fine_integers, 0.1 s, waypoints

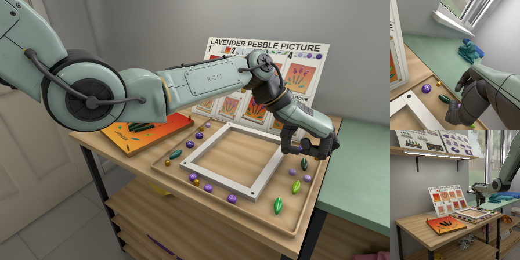R 567 -454 46, 1 -9 -100, 2 -100 9, 14, tips 22 32 129, 23 78 131, 8 52 89, -14 48 79. Base. Camera 50 -395 416, 77 37 -52, 40 -91 -6
56692,-45352,4640,30478,253,76,1370,2242,3242,12907,2328,7823,13069,808,5221,8929,-1356,4849,7941,0,0,0

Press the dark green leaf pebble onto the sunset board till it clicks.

56674,-45326,4586,30363,259,48,1165,2247,3447,12903,2312,7618,13054,807,5226,8896,-1357,4850,7931,33,0,6
